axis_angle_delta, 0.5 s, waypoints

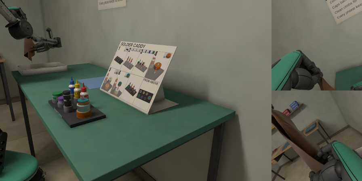R 490 -60 196, -46 84 -28, 87 49 1, 22, tips 15 27 124, 21 65 126, 4 65 126, -13 65 122, -28 68 109. L 509 -9 392, 44 -41 -80, -76 30 -57, 0, tips 11 -44 124, 21 -49 125, 4 -51 127, -12 -47 122, -28 -49 109. Base. Camera -794 -1180 334, 93 22 -30, 24 -97 0

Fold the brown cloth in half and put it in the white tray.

right gripper: 0.5; thumb: 0.0 0.7 0.0; index: 0.0 -1.1 0.0; middle: 0.0 -1.1 0.0; ring: 0.0 -1.1 -0.1; little: 0.0 -1.1 0.0
left gripper: 0.0; thumb: 0.8 -3.2 -1.8; index: -0.2 2.0 -1.0; middle: 0.1 1.4 -0.8; little: 0.0 0.0 0.0
base: 0.0 0.0 0.0
